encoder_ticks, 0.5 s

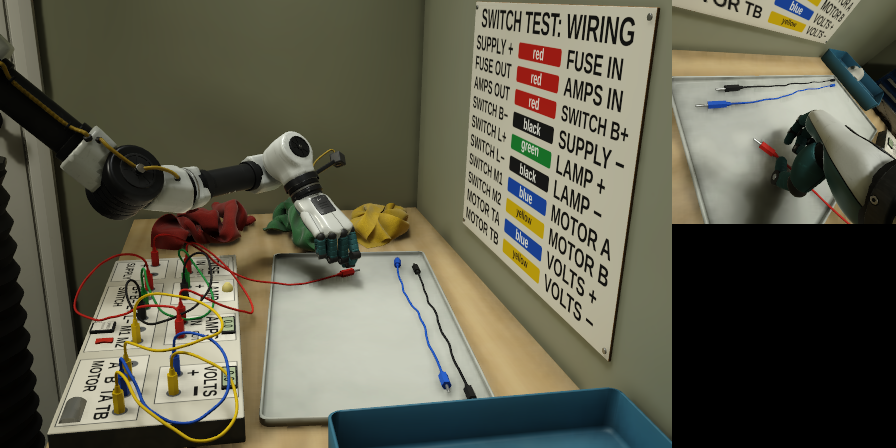R joints 23 37 62 -3 -91 102, 395 -641 28, 7 -4 -100, -45 -89 0, 11, tips 18 29 106, 17 66 108, 6 44 74, -10 40 66, -21 39 59. Torso joints 348. Base. Camera -703 -1116 503, 87 38 -31, 40 -92 0
2308,2470,2755,2014,1015,3213,11,18,29,106,17,66,108,6,44,74,-10,40,66,-21,39,59,348,0,0,2048

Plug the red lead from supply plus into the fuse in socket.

2358,2435,2642,1970,1050,3266,11,18,28,107,18,66,108,6,44,74,-10,40,65,-21,39,59,348,0,0,2048
